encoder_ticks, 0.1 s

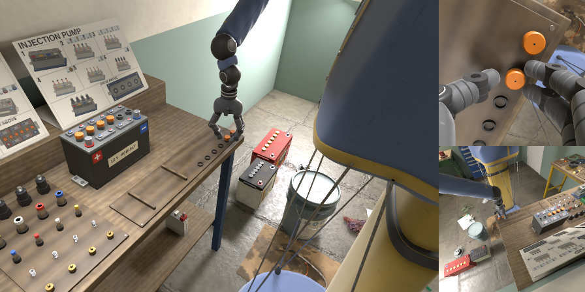R joints 82 45 -126 121 -56 -23 -33, 498 -246 853, -5 -2 -100, -97 -23 5, 28, tips 0 -26 177, 15 24 178, -15 24 178. Torso joints 916. Base. Camera 167 704 1565, 28 -74 -61, -91 -41 9
2981,2558,612,3420,1406,1785,1674,28,0,-26,177,15,24,178,-15,24,178,916,0,0,2048

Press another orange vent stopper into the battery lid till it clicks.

2981,2559,612,3421,1407,1784,1674,22,0,-21,177,15,21,178,-15,20,178,916,0,0,2048
